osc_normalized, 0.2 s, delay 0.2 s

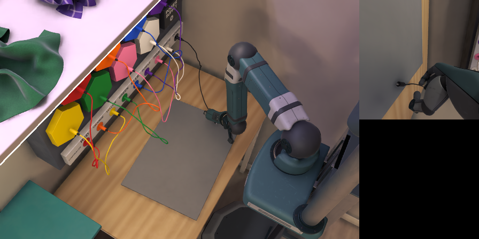R 432 -263 64, 13 -70 -71, 98 19 -1, 9, tips 17 29 105, 18 63 106, 6 44 72. Base. Camera 95 682 1493, 27 -48 -83, -86 -51 1

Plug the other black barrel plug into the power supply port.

[0.000, 0.000, 0.000, 0.000, 0.000, 0.000, 0.66, 0.000, 0.000, 0.000, 0.000, 0.000, 0.000, 0.000, 0.000, 0.000, 0.000, 0.000, 0.000]
